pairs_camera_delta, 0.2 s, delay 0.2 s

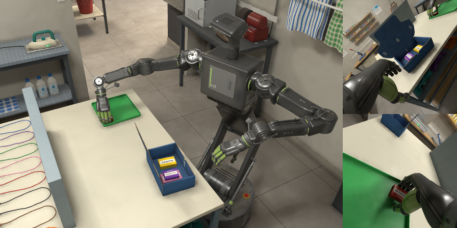R -380 25 1915, 1 80 60, 28 58 -77, 45, tips 15 17 125, 21 77 125, 4 77 125, -12 78 122, -27 80 109. L 235 207 1432, -17 79 59, 98 10 14, 66, tips 15 -6 124, 21 -88 126, 4 -87 125, -13 -88 122, -27 -89 109. Base. Camera 1180, 0 -80 -60

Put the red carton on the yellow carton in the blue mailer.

R: position x=+1 y=+2 z=-1 rotation rx=+0.0 ry=+0.0 rz=+0.1 grip=-16 thumb thumb_x=+0 thumb_y=+9 thumb_z=+0 index index_x=+0 index_y=-8 index_z=+0 middle middle_x=+0 middle_y=-8 middle_z=+0 ring ring_x=+0 ring_y=-9 ring_z=+0 little little_x=+0 little_y=-6 little_z=+0 | L: position x=+0 y=+0 z=+0 rotation rx=+0.1 ry=-0.1 rz=+0.1 grip=+1 thumb thumb_x=+0 thumb_y=+1 thumb_z=+0 index index_x=+0 index_y=+0 index_z=+0 middle middle_x=+0 middle_y=+0 middle_z=+0 ring ring_x=+0 ring_y=+0 ring_z=+0 | base forward=+0 left=+0 turn_left=+0.0
